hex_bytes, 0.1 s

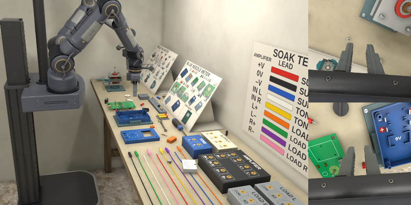R -86 531 1626, 0 100 0, 8 0 -100, 16. L -147 492 2048, 0 100 0, -58 0 81, 22. Base. Camera 646, 1 34 94, 100 -3 0

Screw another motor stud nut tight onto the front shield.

800800800800800800DA57BF7C985580A7FA711CCA800800800
